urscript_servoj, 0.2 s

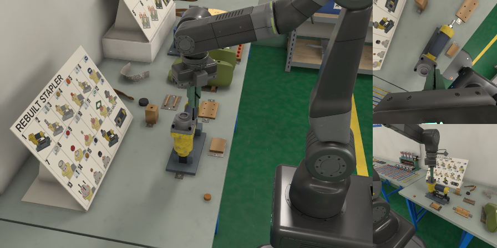R joints 3 13 98 0 70 50, 423 -82 1019, 0 0 -100, -79 -61 0, 3. Torso joints 403. Base. Camera 261 821 1673, 15 -77 -62, -98 -20 1
servoj([0.0466, 0.2213, 1.7035, 0.0026, 1.2174, 0.8669])
rq_move(247)
set_torso([0.403])
set_base([0.000, 0.000, 0.0000])

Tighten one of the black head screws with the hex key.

servoj([0.0468, 0.2219, 1.7034, 0.0029, 1.2160, 1.3378])
rq_move(255)
